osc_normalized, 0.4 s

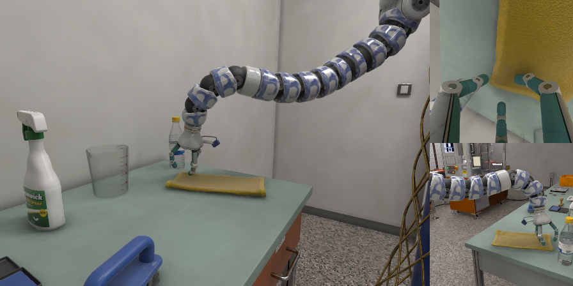R 918 -263 893, 11 -29 -95, 70 70 -14, 59, tips 0 -34 147, 29 17 147, -38 22 146. Camera 1005 624 1156, -21 -96 -19, -98 21 0

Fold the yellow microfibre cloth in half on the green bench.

[0.001, 0.004, 0.000, 0.000, 0.000, 0.000, 0.16, 0.000, 0.000, 0.000, 0.000, 0.000, 0.000, 0.000, 0.000, 0.000]
